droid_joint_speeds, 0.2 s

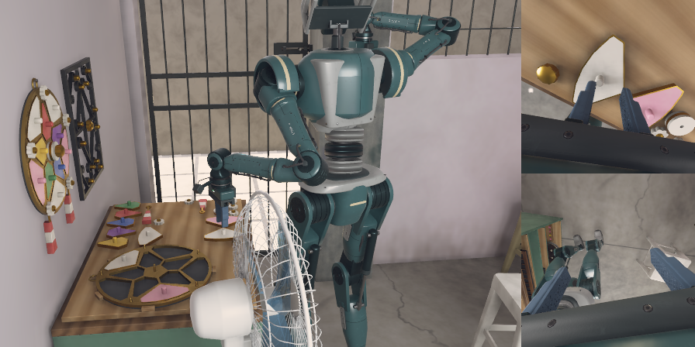R joints -2 113 33 128 -54 97 -132, 285 -304 455, 0 0 -100, 0 -100 0, 110. L joints -53 -3 47 134 -146 90 56, 51 406 66, -1 1 -100, 100 0 -1, 34. Torso joints 491. Base. Camera -1289 934 753, 84 -42 -34, -45 -89 -1

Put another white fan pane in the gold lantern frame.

[0.00, 0.00, 0.00, 0.00, 0.00, 0.00, 0.00, 0.00, -0.04, 0.01, 0.08, 0.09, 0.08, 0.07, 0.02, 0.69, 0.000, 0.000, 0.000, 0.00]
